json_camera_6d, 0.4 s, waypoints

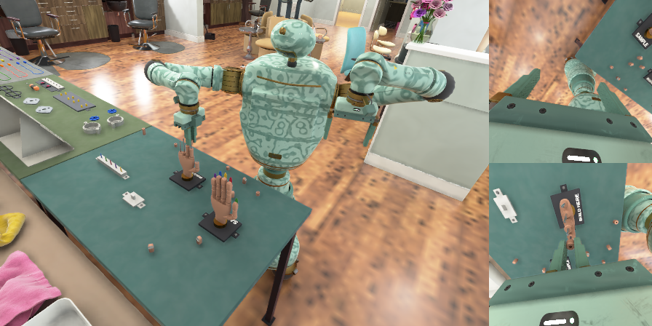R -201 -85 1026, -7 81 58, 59 -43 68, 15. L 314 -76 847, -7 81 58, -97 -20 17, 110. Base. Camera 749, 7 -81 -58
{"right": {"position": [-0.201, -0.085, 1.026], "rotation": [-0.803, -0.388, 0.452, 0.592, -0.431, 0.681], "gripper": 0.015}, "left": {"position": [0.314, -0.076, 0.847], "rotation": [-0.249, 0.549, -0.798, -0.966, -0.198, 0.165], "gripper": 0.110}, "base": [0.000, 0.000, 0.000]}

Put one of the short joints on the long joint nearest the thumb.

{"right": {"position": [-0.202, -0.076, 1.033], "rotation": [-0.803, -0.387, 0.452, 0.592, -0.431, 0.681], "gripper": 0.012}, "left": {"position": [0.314, -0.076, 0.847], "rotation": [-0.249, 0.549, -0.798, -0.966, -0.198, 0.165], "gripper": 0.110}, "base": [0.000, 0.000, 0.000]}
